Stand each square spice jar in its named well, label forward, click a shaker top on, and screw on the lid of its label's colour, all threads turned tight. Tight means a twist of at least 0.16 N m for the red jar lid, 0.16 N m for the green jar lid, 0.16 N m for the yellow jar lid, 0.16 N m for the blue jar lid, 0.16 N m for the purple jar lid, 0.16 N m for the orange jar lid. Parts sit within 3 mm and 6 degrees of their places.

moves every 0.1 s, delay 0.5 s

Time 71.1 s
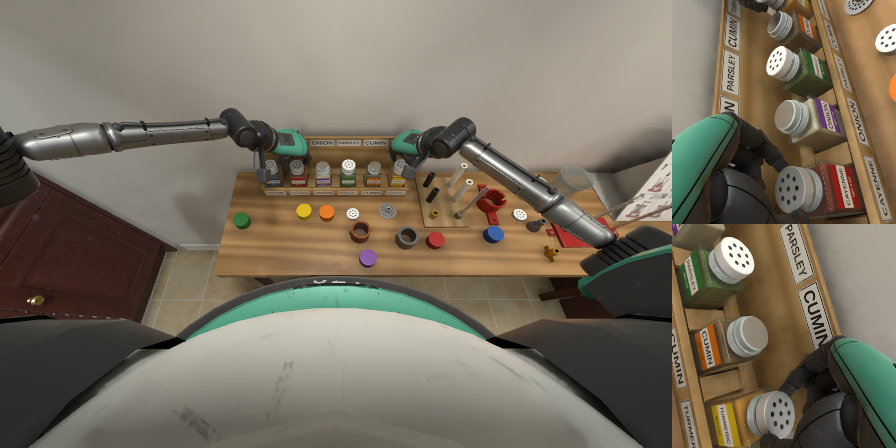C564 R550627364521596517435501576021t514523624i515572625m506545564r490542558l479541552e604572269 L472628361490596526406499466021t514477624i515428625m506456565r490458558l478459553e400544291 E500563

Rt500497500i500503500 Lt500503500i500497500
Rt500493500i500505500m500499503r500500502l500500502 Lt500506500i500494500m500501503r500501503l500500502
Rt501494500m500499505r500498503l500500503 Lt501506500m500501505r500502504
Rm500500506r500498504l501498505 Lt501504500m500500506r500501504l501503504
Rm500500505r500498504l501498503 Lm500500505r500501504l501502503
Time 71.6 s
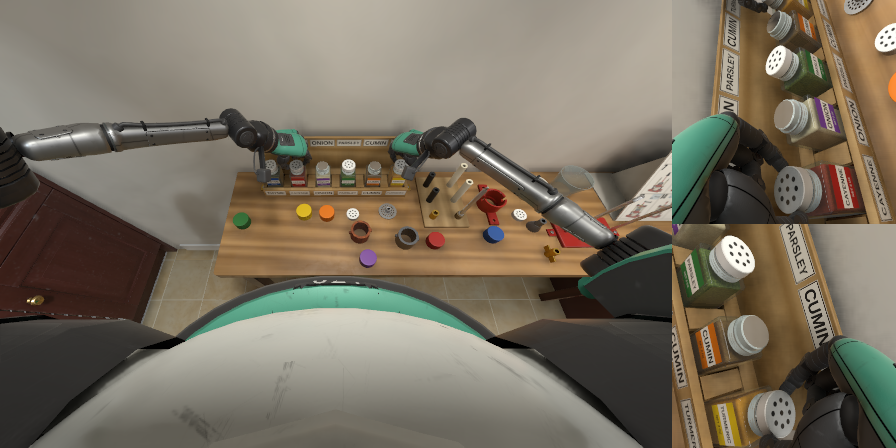C564 R550628364521596517435501576024t514521624i515574625m506545566r490542558l478541553e604572269 L472629361490596525406499466024t514480624i515426626m506455566r490458558l478459552e399544291 E500563

R500493500m500500504l501499503 L500495500r500500502l500500503
R502480499r500500502l500500502 L500488500m500500502r500500502l500499503
R511470497500502500500r500500502 L503483496r500500502l500500502
R526469493500505500500 L508486488m500500501
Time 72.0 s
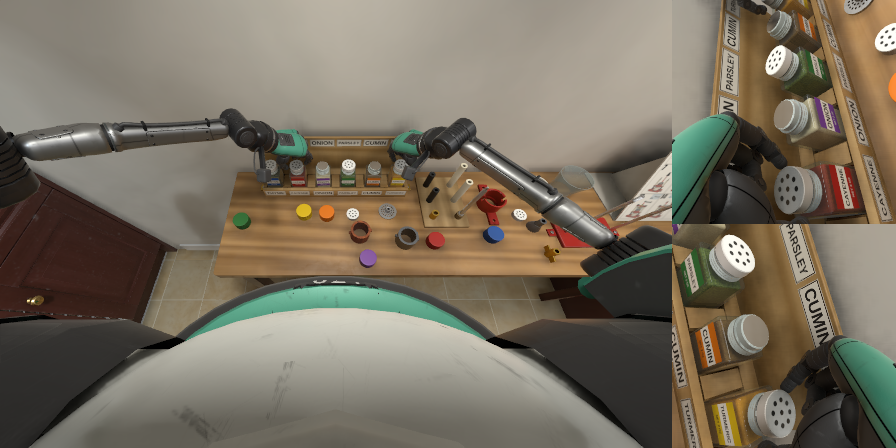C564 R550628364521596517435501576031t514515624i515579625m506544568r490542560l478541555e604572269 L472629361490596526406499466031t514485624i514421625m506456568r490459561l478459554e400544291 E500563

R542475488500509500500 L515492478l501500501
R554483485499513500500 L522499469l501500501
R560492483499516500500 L528504463
R562498483500518501500 L531509462
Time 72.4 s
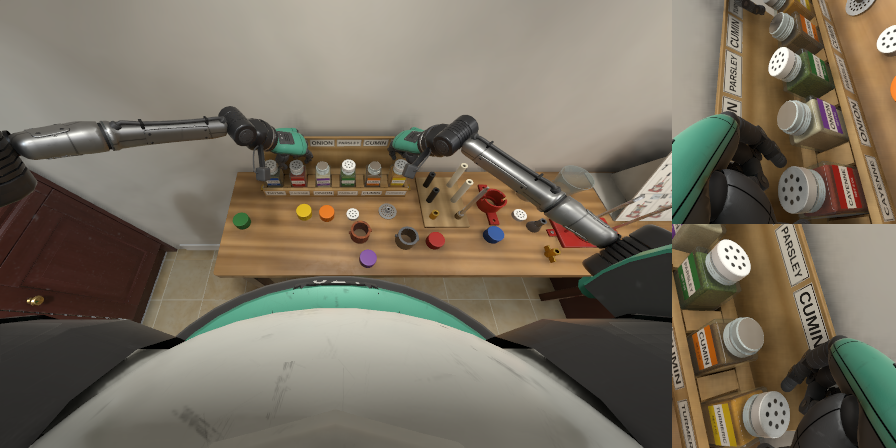C564 R551623364521596517436500576033t515514624i515580625m506544574r490540564l479539559e607570269 L472626361490596526406499466033t515486624i514420625m506456573r490459565l478460558e398543290 E500563

R562503483500519500500 L534513464500499499500
R562507484499521500500 L537516467e514521504
R562510484499522500500 L539518473
R562513484500522500500 L542521481
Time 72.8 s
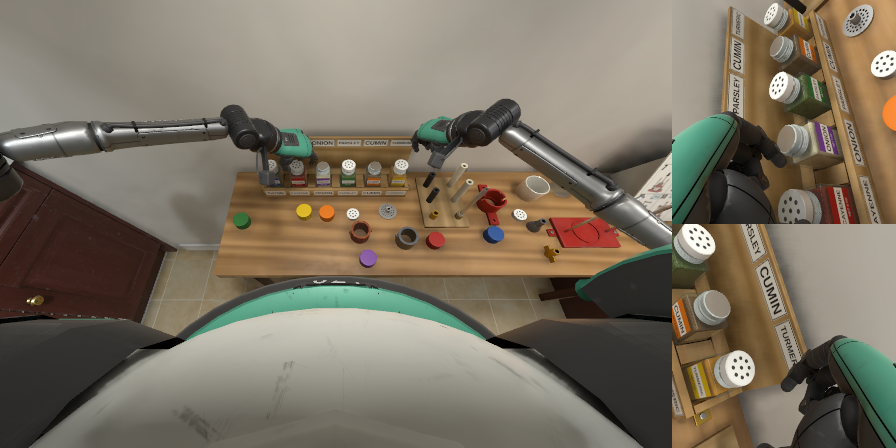C564 R565614360523596515445500583033t515514624i515580625m506544574r490540566l479539559e615564262 L478623354490596526406499466033t515486624i514420625m506456574r490460566l479461559e397543289 E500563

R561515484500522499500 L542524489
R560517484500521499500 L542526497499500499500
R559521484500521500500 L535525502
R558525484500520500500 L524523503
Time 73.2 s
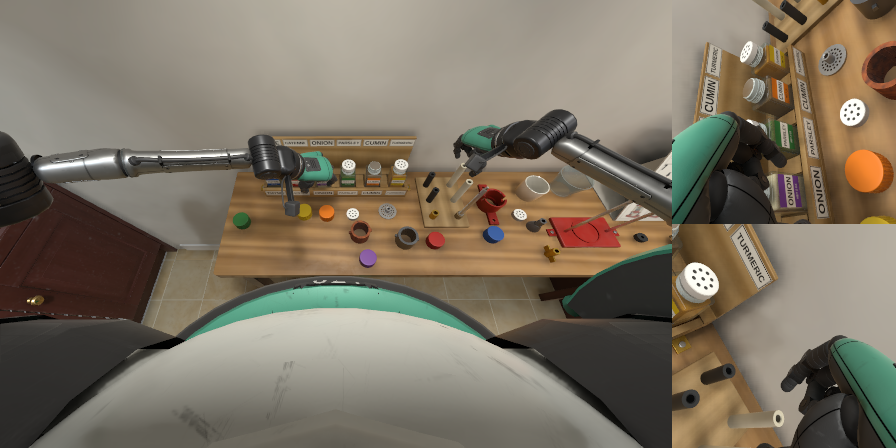C564 R594615352525597507473500596033t515514624i515580625m506544574r490540566l479539559e625549249 L493629337490596525406500465033t515486624i514420625m506456574r490460566l479461560e403552290 E500563

R555529485499518500500 L513516503
R551534486500516499500 L505508501
R540538489500513499500e494523502
R526537493500510499500
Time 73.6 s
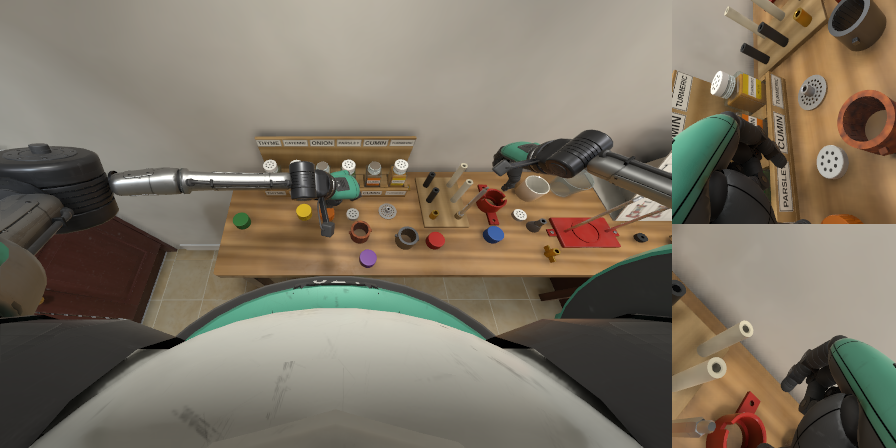C564 R619621345526597500502500600033t515514624i515580625m506544574r490540566l479539559e628542245 L510639334491597524406500465033t515486624i514420625m506456574r490460566l479461560e417563294 E500563

R513526498
R504513499500502500500
hold
hold
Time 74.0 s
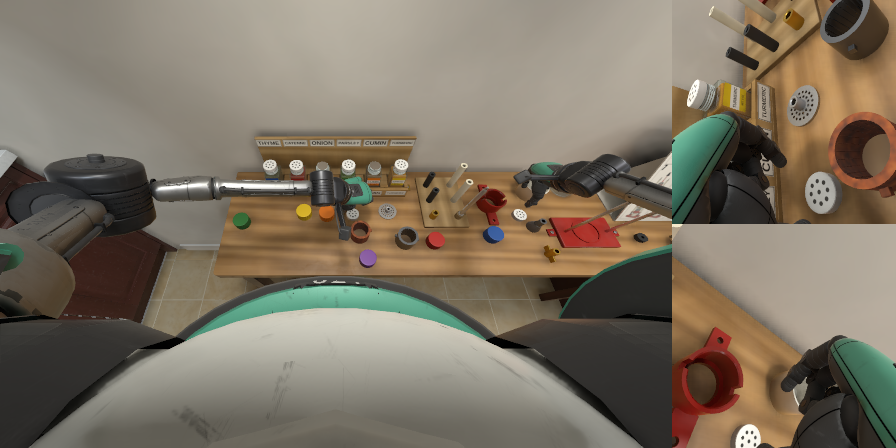C564 R638632340524597494525500597033t515514624i515580625m506544574r490540566l479539559e627545244 L515644335491597524406500465033t515486624i514420625m506456574r490460566l479461560e421565294 E500563

hold
hold
R502508500 L500512500
R504516500 L499524500
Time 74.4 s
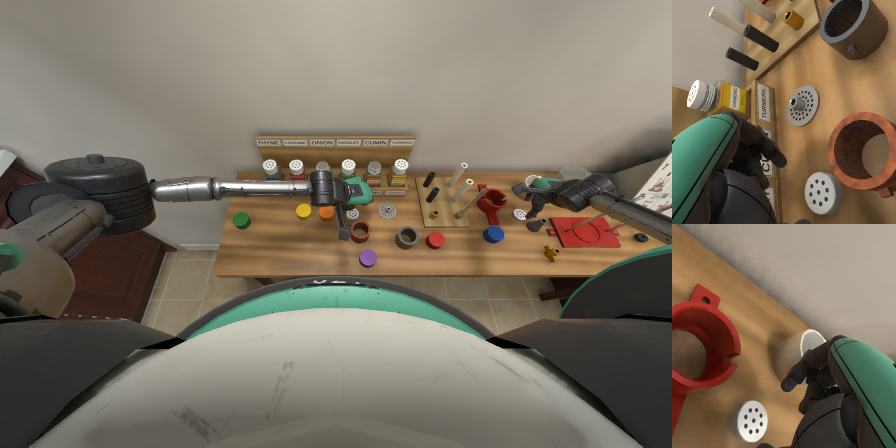C564 R646643337524597491534500594033t515514624i515580625m506544574r490540566l479539559e625552245 L515644334491597524406500465033t515486624i514420625m506456574r490460566l479461560e421565294 E500563

R503520500 L499530499
R503519500 L499525500e509509497
R501518500 L500516500
R500516500 Li501500500
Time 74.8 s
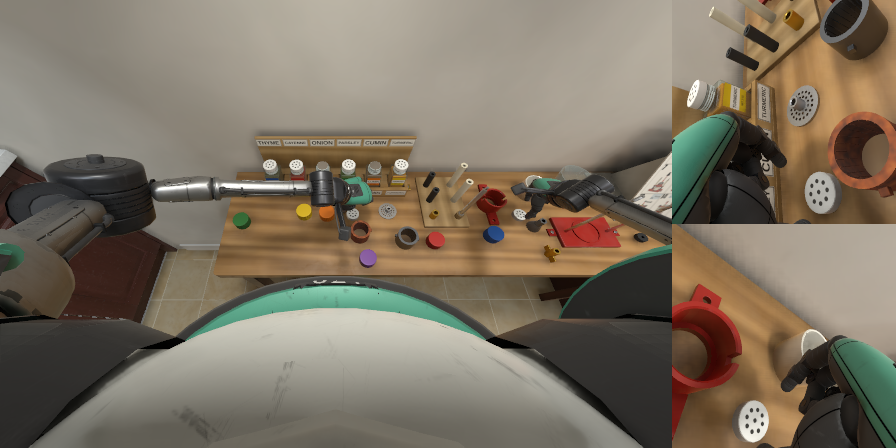C564 R646643338524597491534500594033t515514624i515580625m506544574r490540566l479539559e625552245 L515644335491597524406500465033t515486624i514420625m506456574r490460566l479461560e421565294 E500563

R500511500
hold
Li501499501
Lt501500501
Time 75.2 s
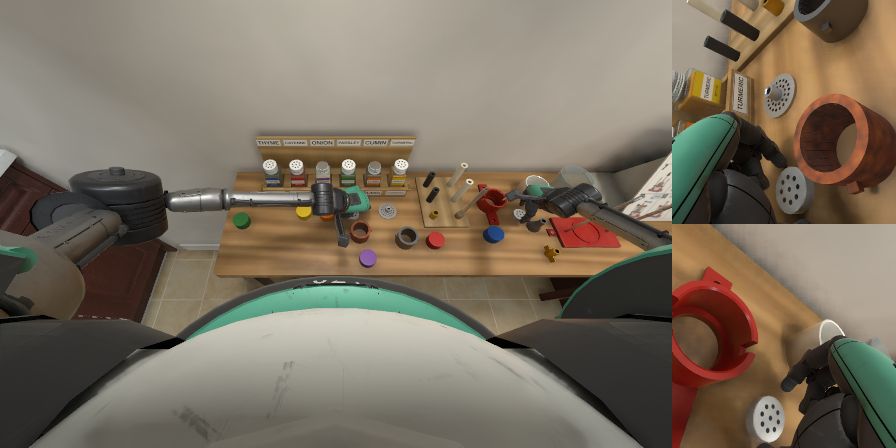C564 R647651337524597491534501594033t515514624i515580625m506544574r490540566l479539559e622558247 L515654334492597524406501465033t515487624i514422625m506456574r490460566l479461560e424570292 E500563

Rt501503500i501498500 Lt501497501i501502501
Rt501509500i501492500 Lt501492500i501508500
Rt501512500i501488500 Lt501488500i501513500
Li501514500
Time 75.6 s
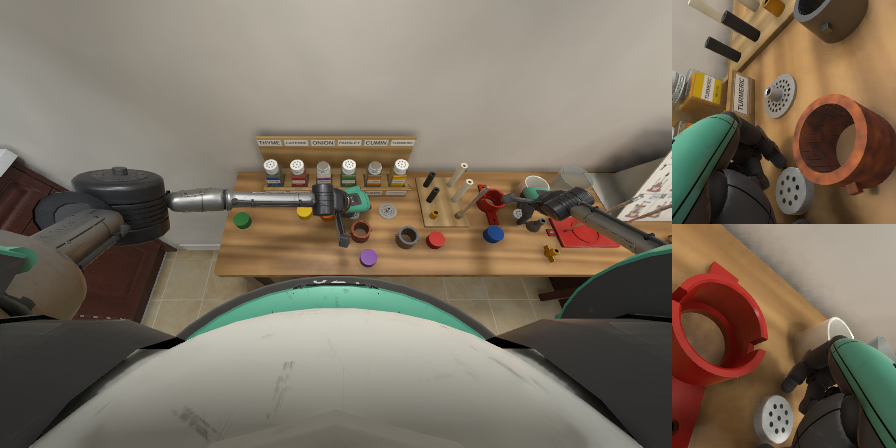C563 R648653338524597492534500594033t514513624i514578625m506544574r490540566l479539559e621561248 L516654335492597525406501465033t514486624i514421625m506456574r490460566l479461560e425570293 E500563

Rt501511500i501488500 Lt501488500i501515500
Rt501511500i501487500 Li501508499
Rt501501499i501496499 Lt502495499i502511498r500500499l500500499
Rt502505498i502491497m500500498r500501498l500500498 Lt502491497i503516496m500500497r500500497l500500498
Rt503510497i503486496m500500497r500500497l501500497 Lt502488496i503520495l500500497
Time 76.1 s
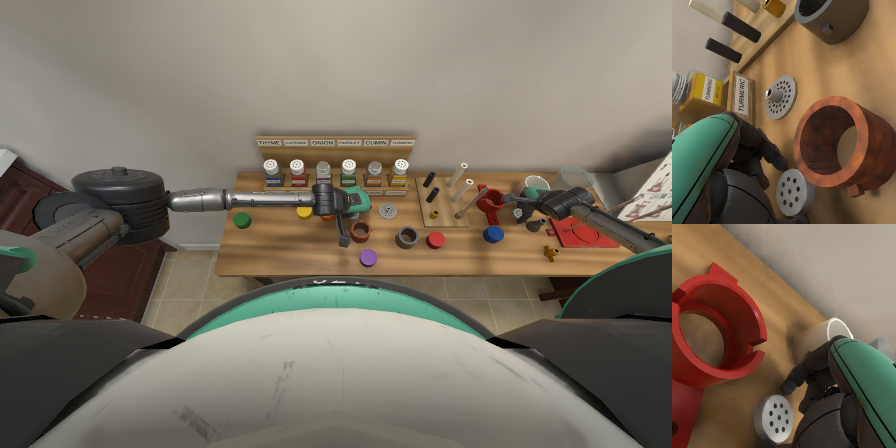C563 R648653338524597492534499594024t514520624i514574625m506544574r490540566l479539559e621561248 L516654335492597525406501465023t514479625i514425626m506456574r490460566l479461560e425570293 E500563

Rt502511498m500500497 Lt502487497m500500497r500500497
R499504498499500500500m500500497r500500497l501501497 L497505500t502486497m500500497r500500497l501500497
R496490499m500500497r500500497 L497496500m500500497r500500497
R492474503499499500500i502487498m500500497l500500498 L496485500
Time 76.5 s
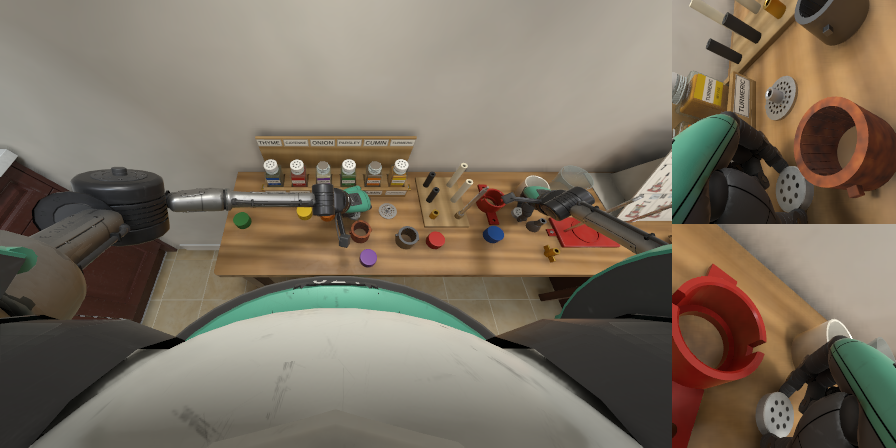C563 R648653339525597492533499594021t514522625i514574626m506544574r490540566l479539559e621561248 L516654335492597525406501465021t513477625i514426627m506456574r490460566l479461559e425570293 E500563

R480457513500495500500t501511498m500500497r500500497l500500498 L496468503i503517496m500500497r500500497l500500498
R465452519500491500500 L494457506t500490498i502513497m500500497l500500498
R453455524500488500500t501512498m500500497r499501497l500501498 L490454511t500491499i502511498m500500497r500499497l500499498
R448461527499487501500 L486456516t500490498i501512497m500500497l500499498e484469509
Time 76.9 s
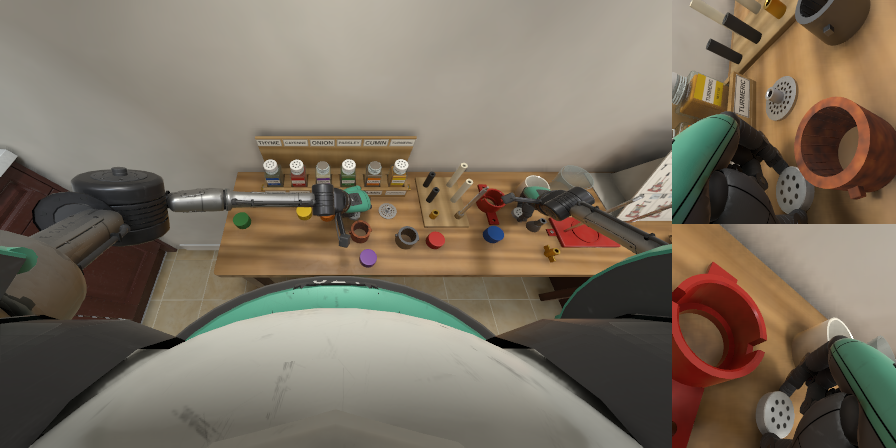C564 R647652338525597492533500594020t514522624i515572625m506544570r491540561l479540555e621560247 L515654335492597524406501465020t514478624i514429626m506456569r490460561l479461555e424569292 E500563

R445468528499485501500m500500497l500501498 L481460522t501487497i502513497
R443472528500484501500t501510498i500490498m500501498r500501499 L477465526t501485497i502514497m500499498r499499499l500499499
R440476525500482500500t501506499i500494499l500501499 L474472529t501489498i502510498
R438477523500482500500t501505499i500495499m500501500r500502500 L472477532t500492499i501508499m500499500r499498499
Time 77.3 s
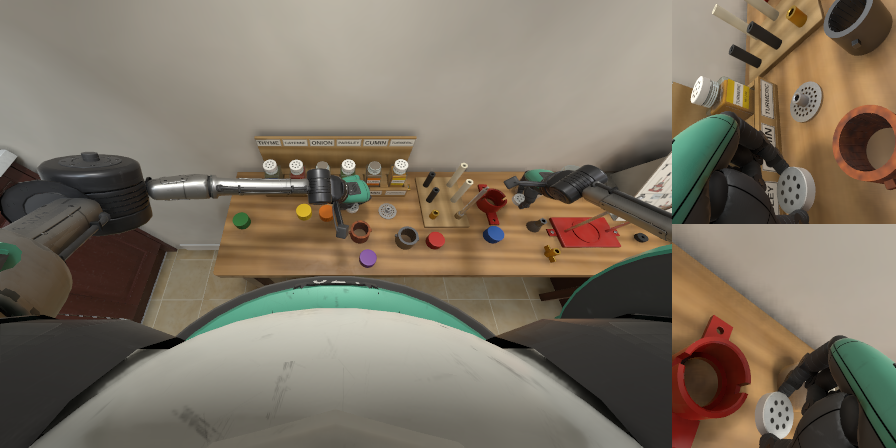C564 R635635345526596495523499597021t515522624i515571625m506544566r490540558l479540553e625552247 L513639337491597525406500465021t515479624i515429626m506456566r491460558l479460553e418562295 E500563

R437479521500481500500t501505499m500500501r500501501l500500501 L471485533m500500502r500499501l500500501
R436482519500481501500m500500502 L472492531
R435484515500481501500t500505499r500500501l501499502 L479501524t501491499
R434486512500482500500e484512524 L486506515
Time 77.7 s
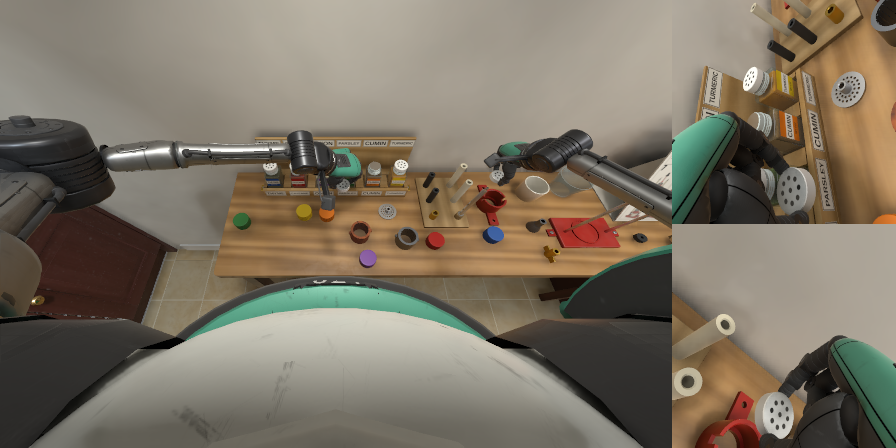C564 R611623356526597500501500600021t515522624i515572625m506544563r490541557l478541551e622555252 L504625347491597524406500465021t515479624i515430626m506455563r490459557l479459551e411551297 E500563

R432489508501482500500 L494506507
R431491505501482501500 Le502499502
R431495501500483501500 L500500500
R432499498500485500500
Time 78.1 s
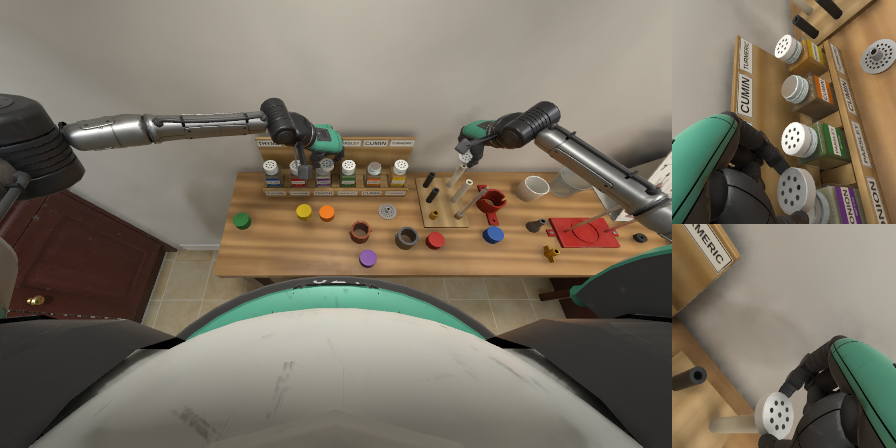C564 R589616363525597505478500598022t515521624i515572625m506545565r490542558l478541552e618560259 L494621358491597524406500465022t514479624i515429626m506455565r490458558l478459552e409546297 E500563

R433508495500486500500
R438515494500488501500
R454523494500491501500
R473526496500494501500t500506499
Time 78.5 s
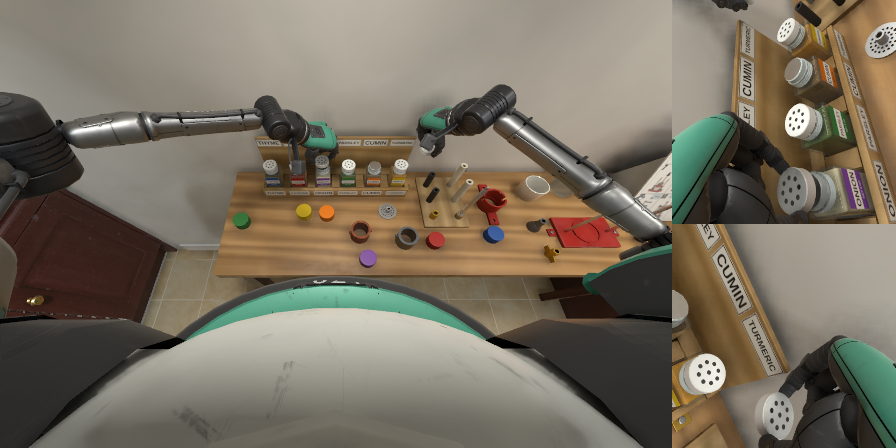C564 R557612366523597513452500588022t515521624i515572625m506545565r490542558l479541553e608567271 L492622361491597525406500465022t515479625i515429626m506455565r490458558l478459552e409545297 E500563

R489518497
R497507499
hold
Rm500500501
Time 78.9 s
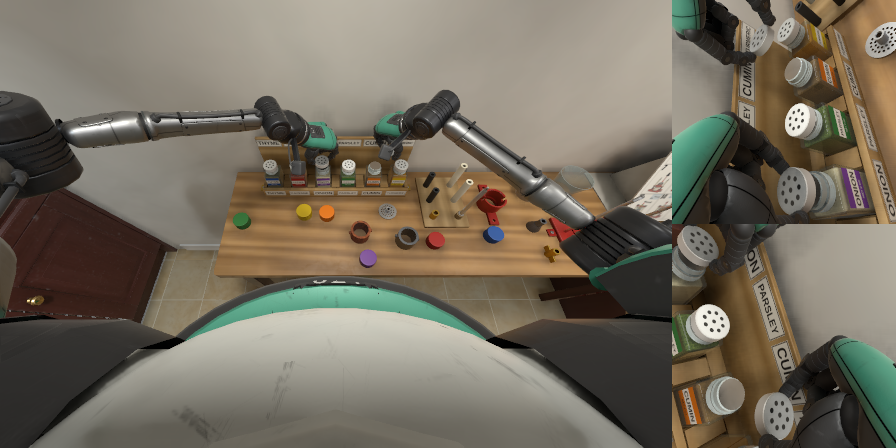C564 R533617365520597516438500578022t515521624i515572625m506545565r490542558l479541553e597573277 L492623361491597524406500465022t515479625i515429626m506455565r490458558l478459552e409545297 E500563

hold
hold
hold
L501499499500501500500
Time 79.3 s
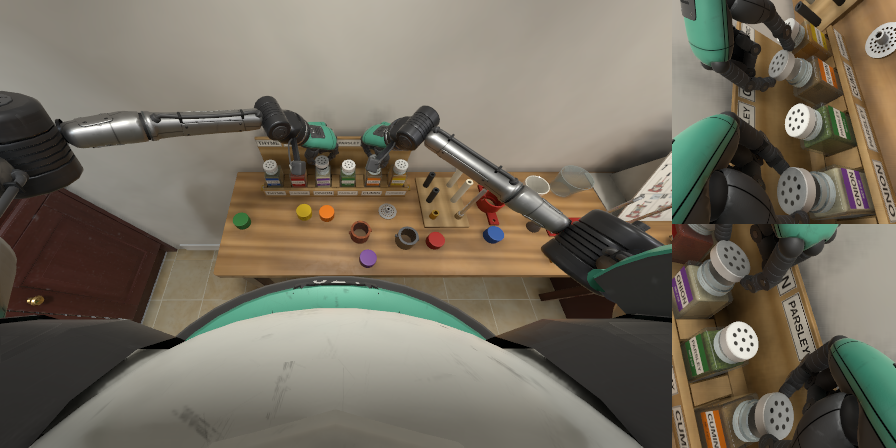C564 R530622364519597516436500576022t515521624i515572625m506545566r490542558l479541553e595575277 L491623361491597524406500465022t515479625i515429626m506455565r490458558l478459552e409545297 E500563

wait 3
R501504500500500499500 L500504501
R502507500500500498500 L500508503501500501500
R501509500 L500510503
R500507500 L500508502
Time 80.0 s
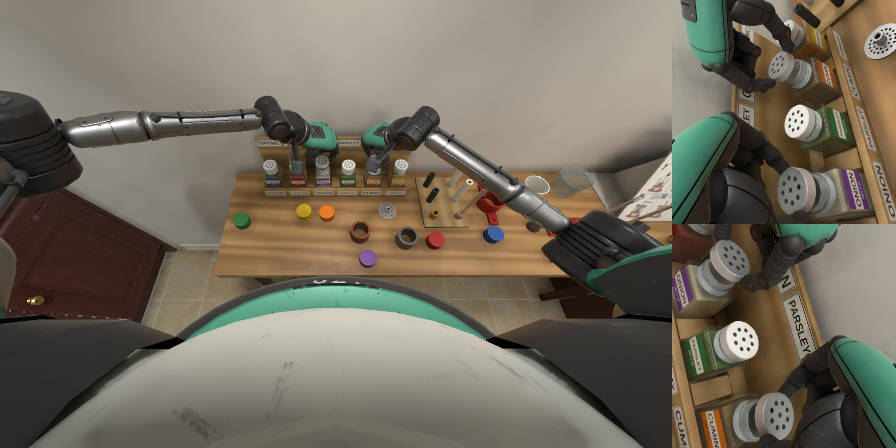C564 R530622364519597516436500577022t515521624i515572625m506545566r490542558l479541553e595575277 L492622361491597525406500466022t515479625i515429626m506455565r490458558l478459552e409545297 E500563

R500506499 L500506500501500500500
R500505499 L500505499
R500505500 L500505499
R500504500 L500504500
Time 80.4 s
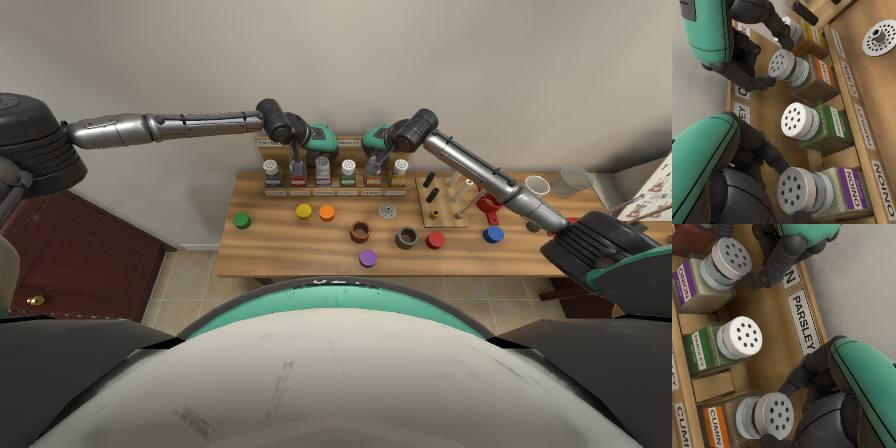C564 R530624364521596516436501577022t515521624i515572625m506545566r490542558l479541553e595576277 L492625361491596525406500466022t515479625i515429626m506455565r490458558l478459552e409546297 E500563

Rt499505499r500500501
L500501501
R500501501t499507499i501494499
Rt500506499i501495499
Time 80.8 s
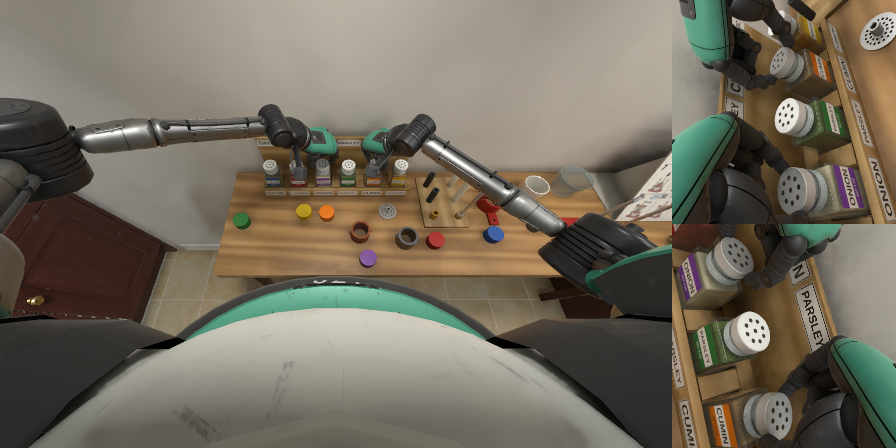C564 R530627364521596516436501576022t515521624i515572625m506545566r490542558l479541553e594576276 L492628362490596526406500466022t515479625i515429626m506455565r490458558l478459552e410548297 E500563

Rr500500499 Lt500490498i501510498
Rm500500499 Lt501492499i501508499
Rt500502500i500498500m500500499r500500499 Lt500497500i500503500
Rt500499500i500501500m500500501r500500501 Lt500501500i500499500
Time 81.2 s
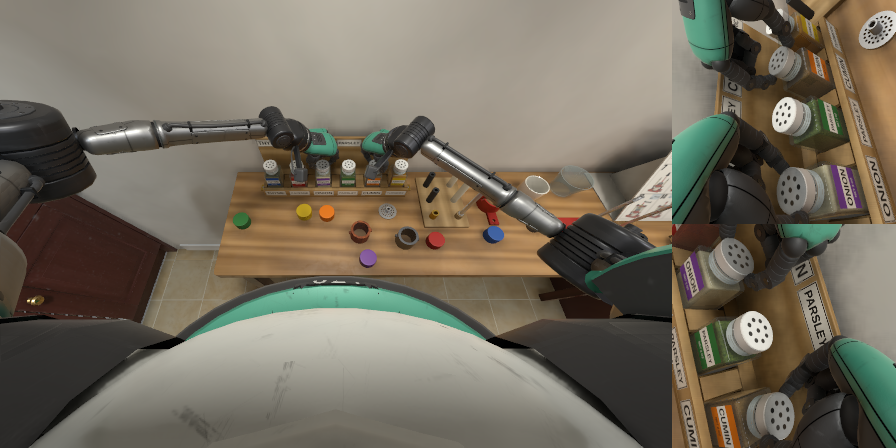C564 R530627364521596516436501577022t514521624i515572625m506545566r490542559l479541553e594577276 L492628362490596526406500466022t515479625i515429626m506455565r490458558l478459552e411548297 E500563

Rt500498500i500501500m500500501 Lt500501500i500498500
Rt500498500i500502500 Lt500502500i500498500
Rt500498500i500503500 L500500500t500502500i500498500
Rt500495500i500506500m500500501r500500501l500500501 Lt500505500i500494500m500500501r500501501l500500501
Rt501495500m500499504r500499503 Lt500506499i500492499m500501505r500500502l500500503
Rm500499505r500499505l500499502 Lt501504499i501495499m500501507r500500502l500500503
Ri500502500m500499505 Lt501502500m500500506r500503504l501502504
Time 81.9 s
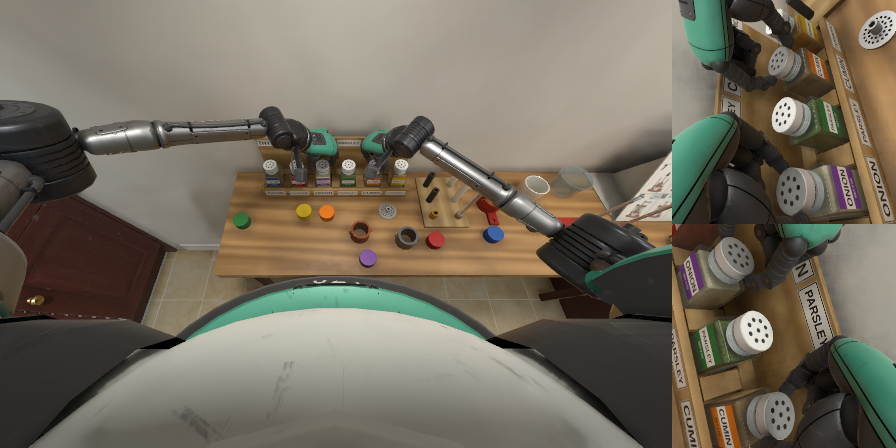C564 R530627364521596516436501577024t514519624i515573625m506545566r490542559l479541553e594577276 L492628362490596526406500466024t514481625i515427626m506455565r490458558l478459552e411548297 E500563

R500498500m500500504r500499503l500500502 L500498500500499500500m500500504r500503504
R501491500l500500502 L500490500500498499500l500500502
R502483499500501501500r500500502 L500480500499494497500m500500502r500500502l500500502
R507479498501505505500l500500502 L499477500497483492500
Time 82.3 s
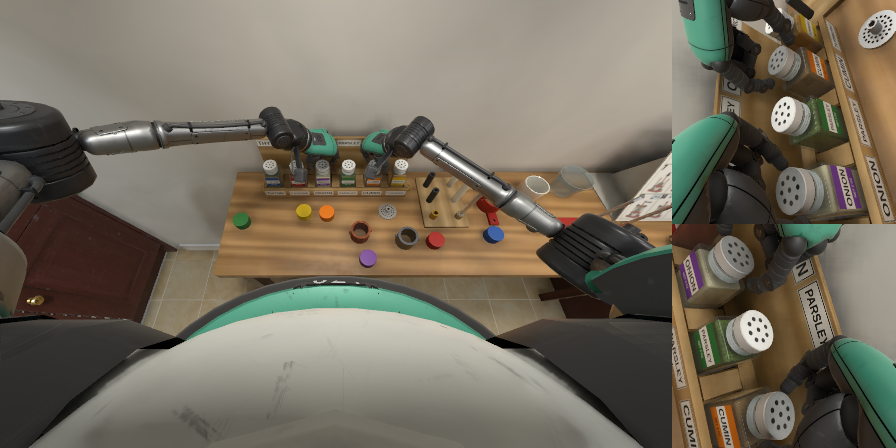C564 R530628364521596516436501577031t514516624i515578625m506544568r490542560l479541554e594577276 L492628362490596526406500466031t514485625i515422626m506456567r490458559l478459554e411548297 E500563

R513480495501510510500 L498479498496471487500t500499500r500499502
R523485493503516516500 L498484495497465483500
R529491490505521520500l500499501 L498486494499463481500
R533497489507522522500 L497493490501463481500
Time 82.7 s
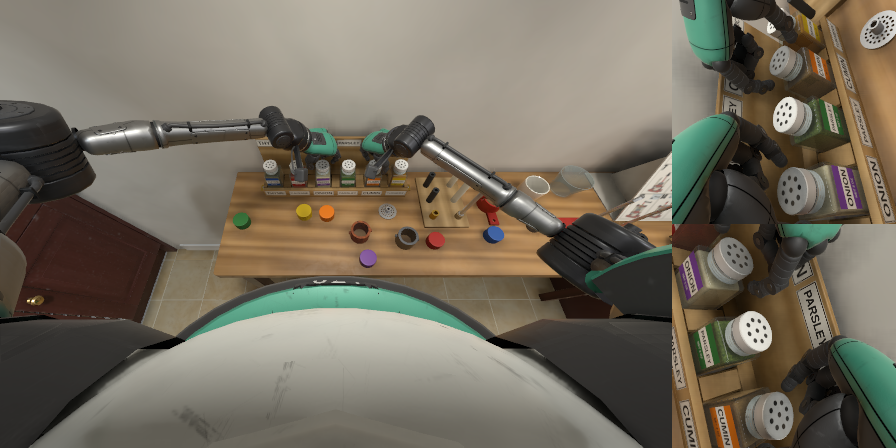C564 R530625364521596516436501577033t515514624i515580625m506544574r490540565l478540557e595576276 L492626362491596526407501464034t515487625i515420625m506456573r490461564l478460558e409547297 E500563

R533500489508521521500e522499457 L497499486504464482500e495534475
R529502490507516516500l501500501 L497507485506467484500e500534477
R523502491506511511500 L498509487506473487500e505531480
R513502495 L499508492504484493500e505521487
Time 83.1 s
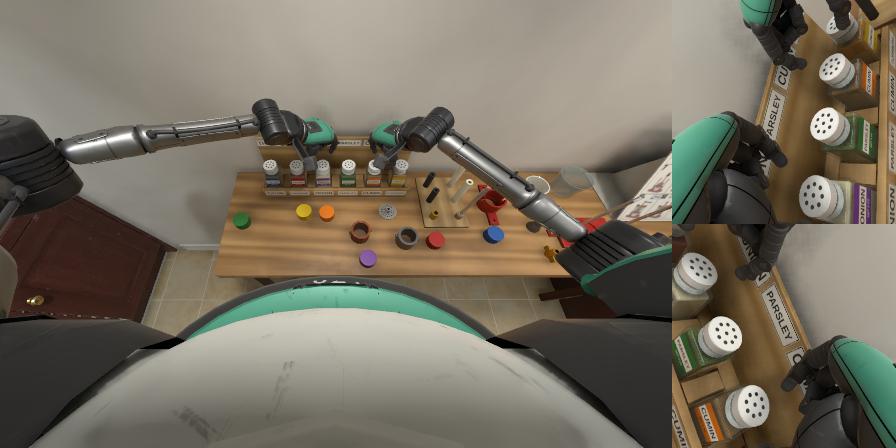C564 R535619363510598517446491584033t515514624i515580625m506544574r490541566l478540558e600575271 L492619361498598519424511435033t515486625i515420625m506456574r490460565l478461559e405551292 E500563

R505501499501502502500 Le503508495
L500502500
L500502500500500500500
hold
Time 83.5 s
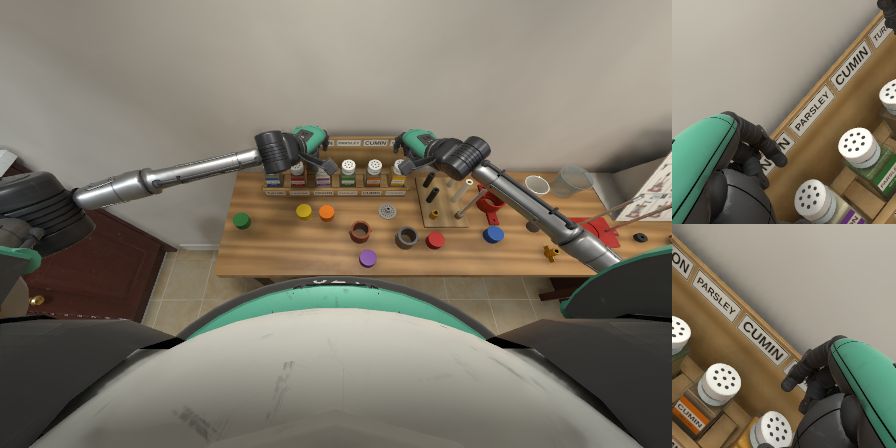C564 R548618359488595528479470593033t515514624i515580625m506544574r490541566l479539559e610575252 L490618356513595527474530408033t515486625i515420625m506456574r490460566l478461559e403567281 E500563

hold
hold
Lt516493500i500489500m499500505r500500502l501500501
Lt541473494i503471495m498489532r500500517l501502505
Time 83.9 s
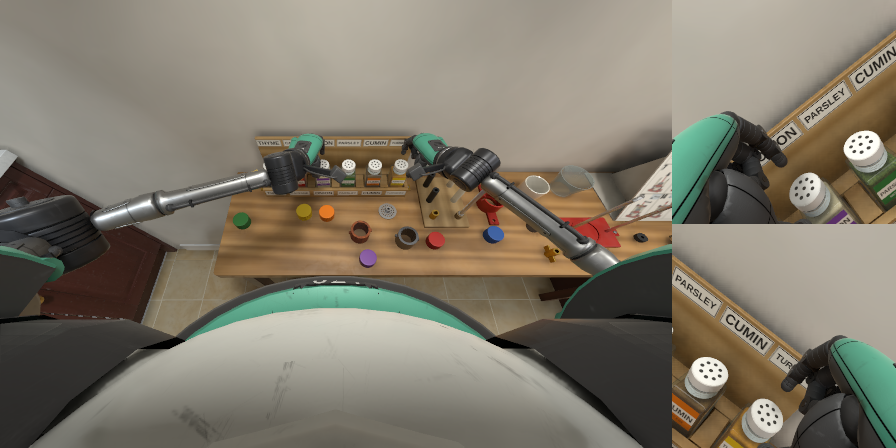C564 R550618358485594530483468593033t515514624i515580625m506544574r490541566l479539560e610575250 L491619355514594531484533407033t515486625i515420625m506456574r490460566l478461559e403569279 E500563

Lt552450478i506452484m497446551r496473548l497494529
Lt537434461i508454478m498402528r492422546l487459544
Lt498432454i509467478m500403494r493402516l478423524
Lt485455468r496422485l483425497
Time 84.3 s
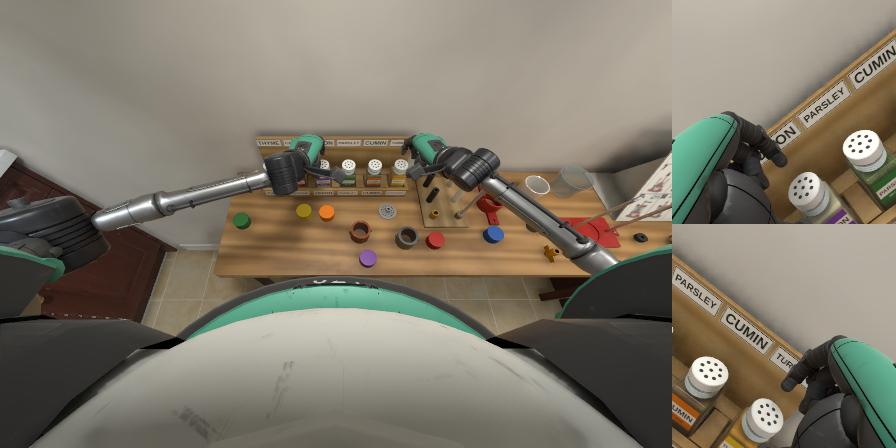C564 R550618358485594530483468593033t515514624i515580625m506544574r490541566l479539560e610575251 L491619355514594531484533407033t515486625i515420625m506456575r490460566l478461559e403569279 E500563

Lt490481485i503496497m502478488r500474487l495459486
R500500501 Lt497499500i497507508m501488492r501496496l500490493
Lt498515510i491538525m499538516r502526514l501507505
Lt488529514i491570527m500584500r504568510l507540514
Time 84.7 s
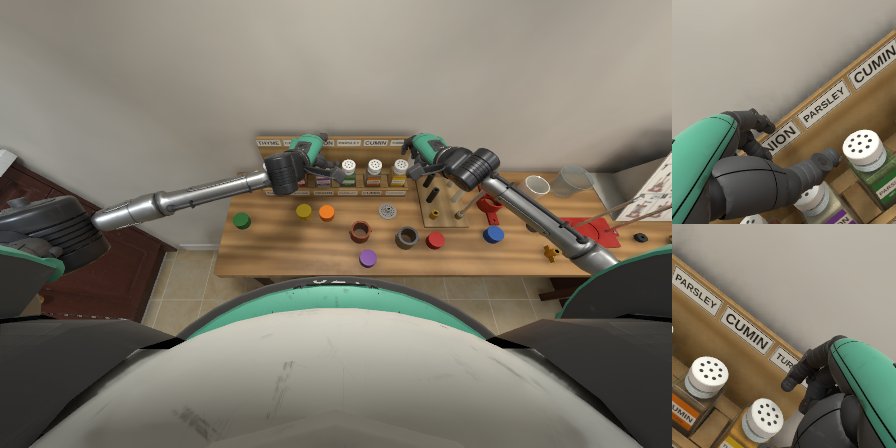C564 R550618358486594530483468593033t515514624i515580625m506544574r490541566l479539560e610575250 L491619355514594531484533407036t570441606i521374612m503406627r486435615l476454590e404569279 E500563

Lt477541508i495579515m502590465r506591476l515572493
Lt468543495i499553502m503562451r505569450l516567466
Lt476531492i500524497m502520463r503529453l519534457
Lt487517496l508506475
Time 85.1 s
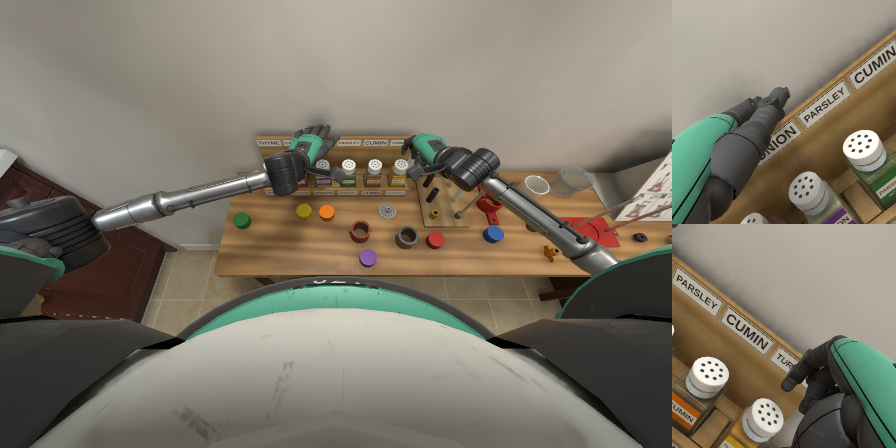C564 R550618358486594530483468593033t515514624i515580625m506544574r490541566l479539560e610575250 L491619355514594531484533407023t559399577i525364605m504359613r483364606l459383591e404569279 E500563

Lt495505498i500502499m500501496r501500493l501500491
Rt501500500 Lt498503498i500506498r500500498l500500497
Rt516508501i501511500m500500506r500499501 Lt498502498
Rt541527494i503528496m498510532r499500517l500499504 Li500503499
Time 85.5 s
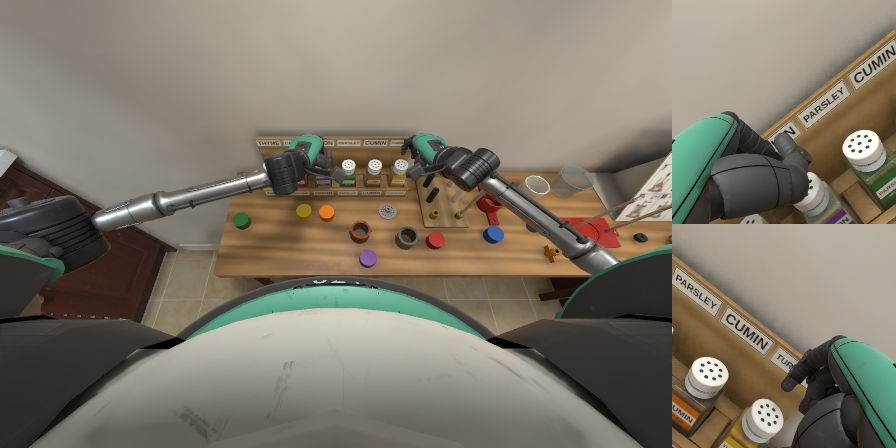C564 R550618358486594530483468593033t515514624i515580625m506544574r490541566l479539560e610575251 L491619355514594531484533407000t531444585i517445627m506455582r489459579l476459577e404569280 E500563

Rt552550479i506550483m497553551r496527548l496507528 Li500502500
Rt538565461i508546478m498597529r492579546l487539544
Rt501567454i509534477m500598495r493598515l479576524
Rt485545468r496577484l484575497
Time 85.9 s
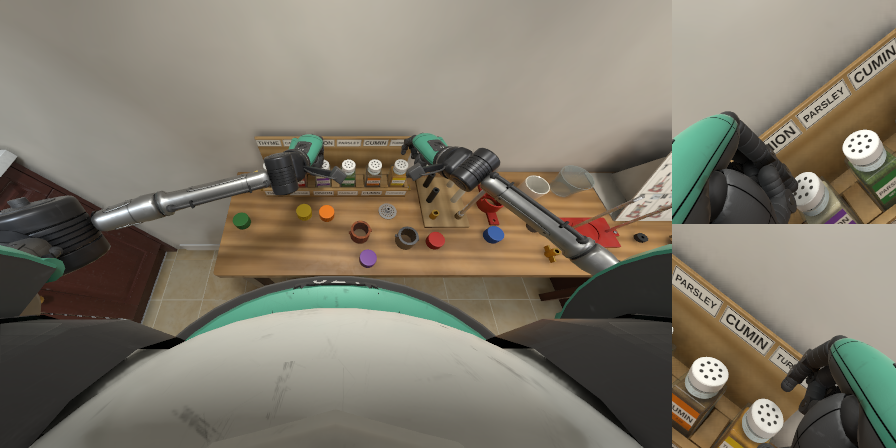C564 R550618358485594530483468593033t515514624i515580625m506544574r490541566l479539560e610575250 L491619355514594531484533407000t522455581i517450625m506457574r490460566l478461560e403569279 E500563

R500499502501500500500t489519486i503504496m501525487r500525487l495542486 Li500498501
Rt496501501i497489511m501515490r501504497l499511492 Li500498501
Rt498485510i491460526m499476502r501480511l500493506
Rt488472513i490429527m500432484r504432510l506462514
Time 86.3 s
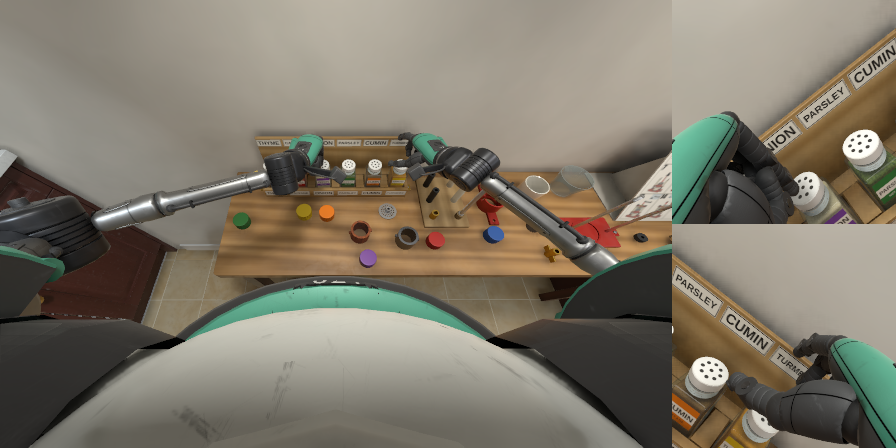C564 R550618358486594530483468593036t570559606i520627612m503593627r487566616l476546589e610575251 L491619355514594531484533407000t521456580i517452624m506457574r490460566l478461560e404569279 E500563

Rt477460508i495423514m502424460r506408476l515429495
Rt469457496i499448502m503448450r506428452l516432466
Ri501476497m502483465r503470457l506461460
Rt485482494i500492498l505490475
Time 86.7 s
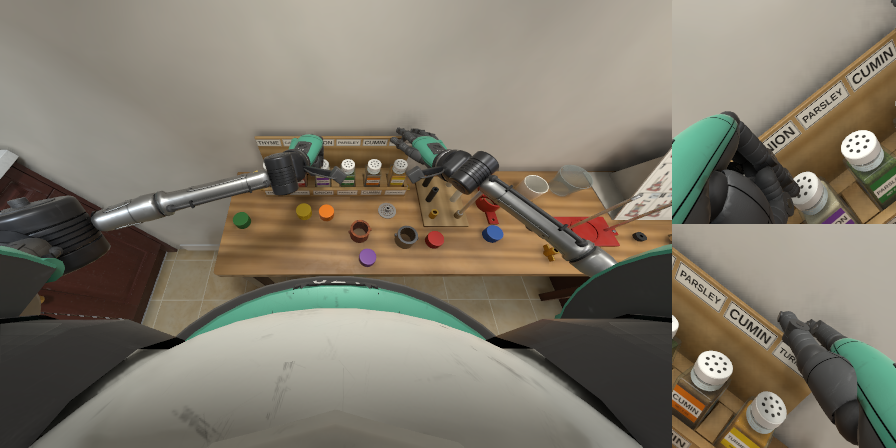C563 R550619357486594530483468593014t559600577i524635606m504623624r483636606l459617590e610575251 L491619355514594531484533407000t521456580i517452625m506457574r490460566l478461560e403569280 E500563

Rt493494498m500499496r500499493l504500493
R500501502t497498498i500497499r500500495l501500495 L500501502
R500504510t498499498i501497499l501501496 L500505510
R500509517 L500509517
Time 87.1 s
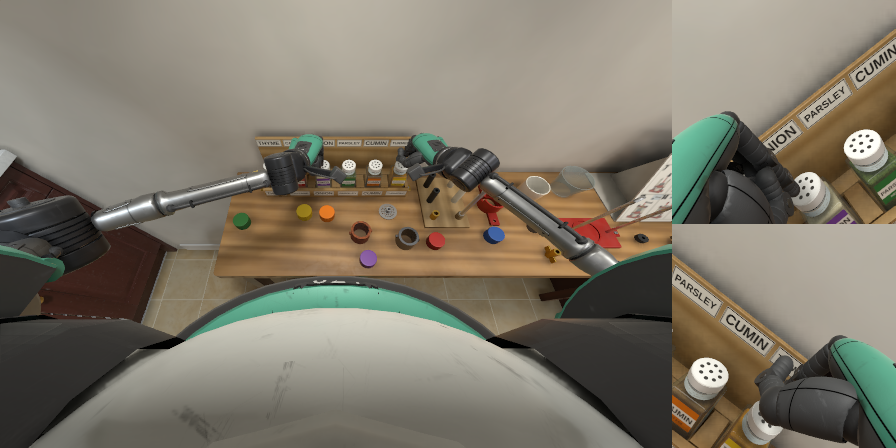C564 R550618358486594530483467593000t532556585i516555627m506545582r490541579l472541578e610575250 L491619354514594531484533407000t521456580i518453624m506457574r490460566l478461560e404569279 E500563

R500514517 L501514516
R501517511 L501517511
R501516505 L500517505
R500513501 L500513501
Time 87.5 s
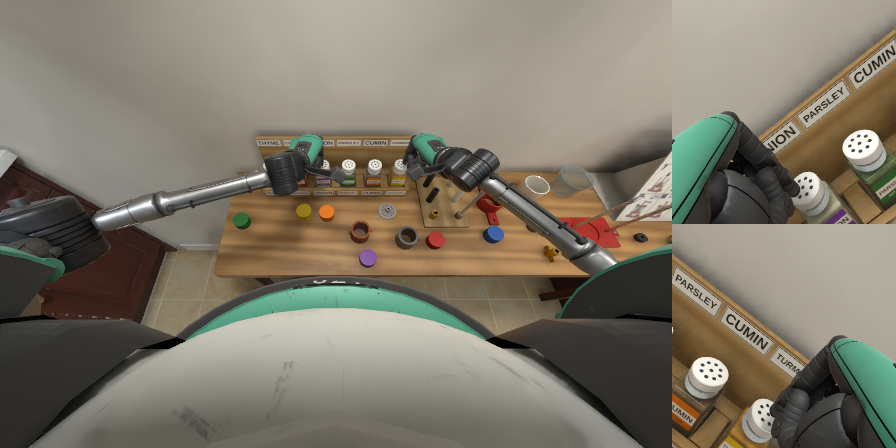C564 R550619358486594530483467593000t522545582i517550625m506543575r490540568l478538563e610575250 L491619355514594531484533407000t521456580i518453624m506457574r490460566l478461560e404569279 E500563

R500512499i499501500 L499513499
R500516499 L499516500
R501518500i499501500 L499517501i499500500
R501519501i499502501 L499519501
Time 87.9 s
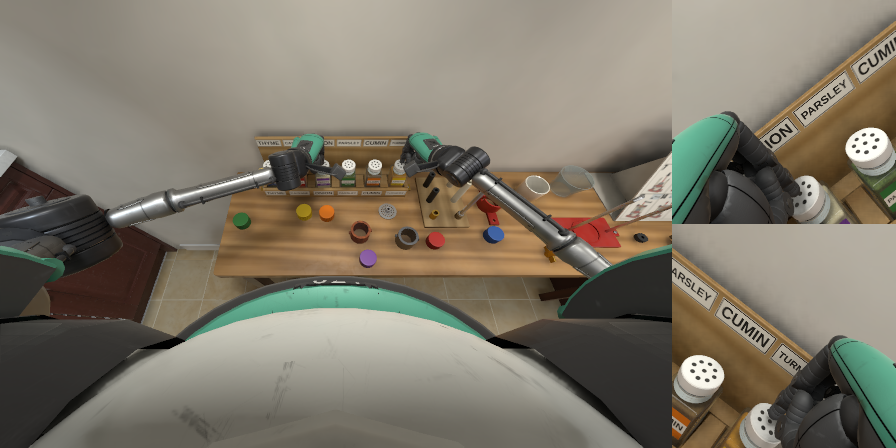C564 R551625364485594530483468593000t521545580i518548625m506543574r490540567l478539560e606578254 L491626361514594530484533407000t521456580i518453624m506457574r490460566l478461560e408571281 E500563

R501519501i499503501
Ri500501501
Ri500497499
Ri500497499 L499519503
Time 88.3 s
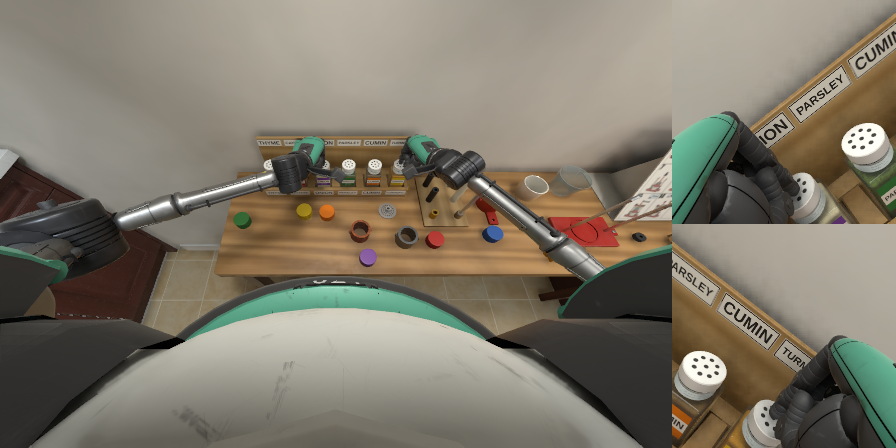C563 R550625366485593532483465592000t521545580i517550625m506543574r490540567l478539560e605579256 L491627362515593532484535408000t521456580i517452625m506457574r490460566l478461560e408572282 E500563

Ri500497499 Li500502499e503500502
R501516502 L499517502
R501504501 L499504502
R499490501 L497492501i499500500
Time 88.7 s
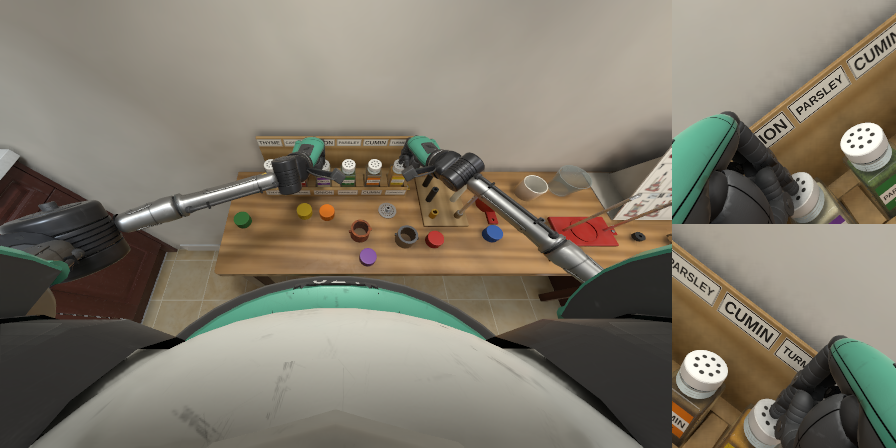C563 R550626366485593533483464592000t521545580i517550625m506543574r490540567l478539560e605580256 L491627363515593533484536408000t521456580i517451625m506457574r490460566l478461560e408573282 E500563

R488484502 L486485503i500499500
R475482501 L474483501i500502499
R460490497i500501500 L460490498i500502500
R454496497 L454497497e471482484
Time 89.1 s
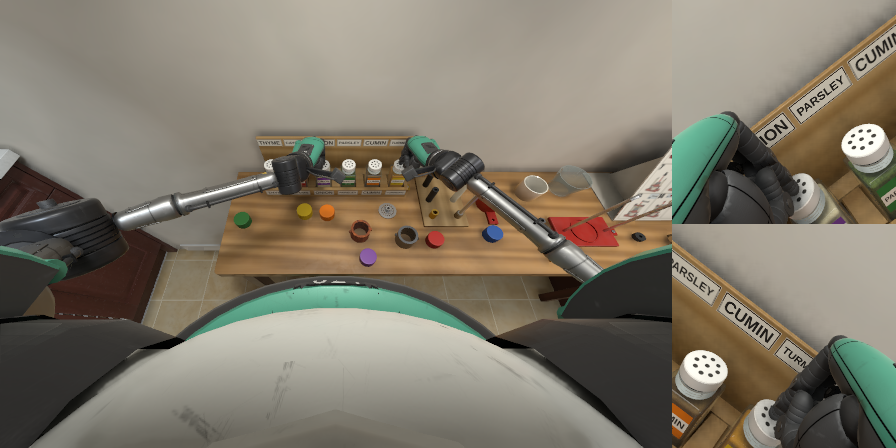C563 R550626366485593533483465592000t521544580i517548625m506543574r490540567l478539560e606579256 L491627362515593533484535408000t521456580i517451625m506457574r490460566l478461560e408572282 E500563

R463508499 L463508499
R479516501 L479516501
R493519501 L493518501
R499515500 L499514500
